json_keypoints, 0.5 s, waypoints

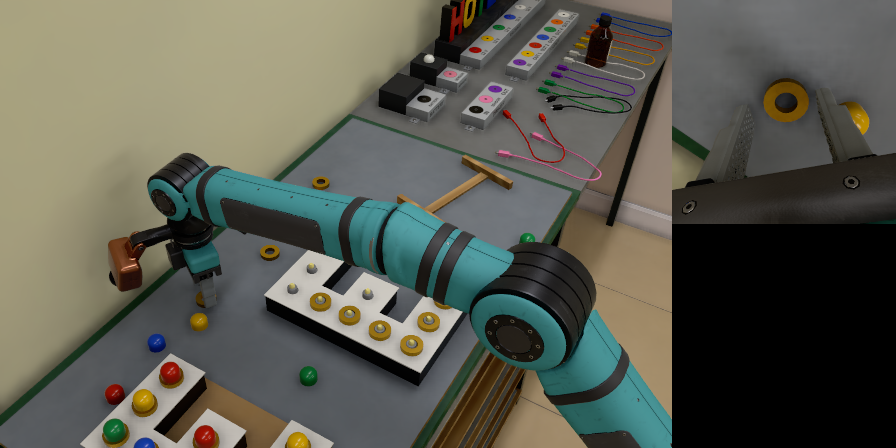R 1016 82 39, 0 0 -100, -90 44 0, 50. Camera 309 613 927, 46 -59 -66, -80 -60 -2
{"arm": {"points": [1016.9, 82.2, 158.9, 1047.7, 66.9, 38.7, 985.0, 97.5, 39.0]}}

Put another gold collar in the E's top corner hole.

{"arm": {"points": [1014.8, 83.4, 144.6, 1046.6, 67.8, 24.8, 983.9, 98.4, 24.5]}}
